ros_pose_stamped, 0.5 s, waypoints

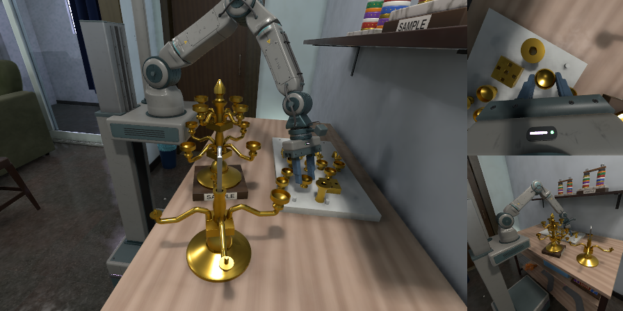R 599 -276 74, 21 -31 -93, -83 -56 0, 41. Base. Camera 439 -885 439, -9 89 -45, 99 12 3
pose: {position: {x: 0.5995, y: -0.2765, z: 0.0740}, orientation: {x: 0.867, y: -0.461, z: 0.167, w: 0.088}}
gripper: {position: 0.0410}
base: {forward: 0.0000, left: 0.0000, turn_left: 0.000}

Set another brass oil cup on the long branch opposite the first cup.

pose: {position: {x: 0.4901, y: -0.3552, z: 0.2289}, orientation: {x: 0.856, y: -0.480, z: 0.171, w: 0.086}}
gripper: {position: 0.0012}
